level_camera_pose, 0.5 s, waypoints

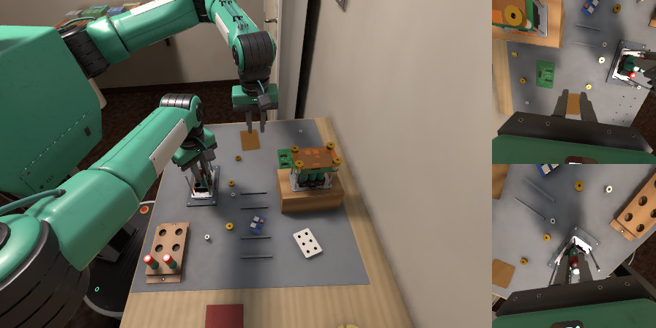R -157 498 411, 0 100 -1, -69 -1 -73, 17. L 1 423 505, -1 100 0, -100 -1 -2, 23. Base. Camera 592, -5 75 66, 100 7 0
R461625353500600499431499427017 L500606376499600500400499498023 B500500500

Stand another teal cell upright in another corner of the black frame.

R461628353500600499431499427000
